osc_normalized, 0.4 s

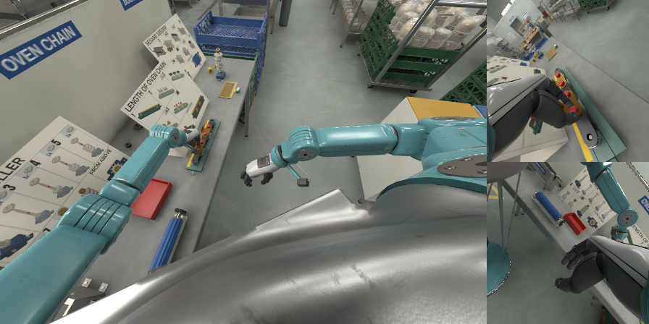R 300 -166 126, 0 0 -100, 41 91 0, 30, tips 15 24 124, 24 69 126, 6 69 125. L 581 -11 59, 0 0 -100, -82 58 0, 7, tips 16 -31 125, 16 -61 126, 7 -45 63. Base. Camera 98 -28 642, 49 -21 -85, -40 -92 0

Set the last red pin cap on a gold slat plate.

[0.000, 0.000, 0.000, 0.000, 0.000, 0.000, 0.37, 0.000, 0.000, 0.000, 0.000, 0.000, 0.000, 0.000, 0.000, 0.000, 0.000, 0.001, 0.019, 0.000, 0.000, 0.000, 0.67, -0.006, 0.052, 0.002, -0.006, -0.051, 0.001, 0.000, 0.013, 0.019, 0.000, 0.000, 0.000]
